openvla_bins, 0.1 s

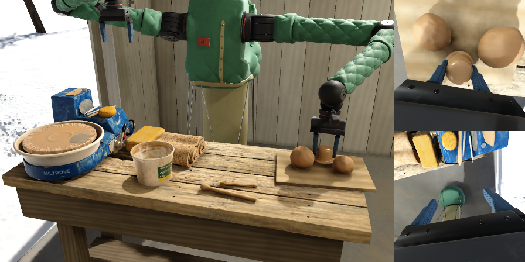R -326 -379 1511, 3 92 40, -96 -9 28, 110. L 444 76 1280, -5 98 21, -93 -12 35, 53. Camera 633, -3 -92 -39

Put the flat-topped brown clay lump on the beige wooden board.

128 128 128 128 128 128 255 128 128 128 128 128 128 183
